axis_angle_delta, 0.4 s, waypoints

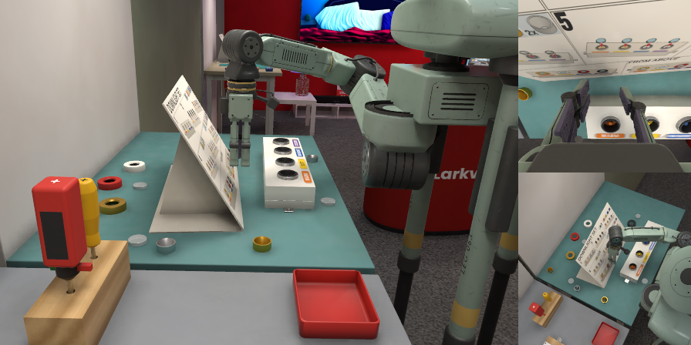R 531 -169 113, 1 0 -100, 0 -100 0, 51. Base. Camera 494 779 413, -1 -94 -34, -100 0 3

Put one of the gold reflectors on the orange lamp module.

position: 5.1 4.8 12.2; rotation: 0.42 -0.91 0.00 12.6
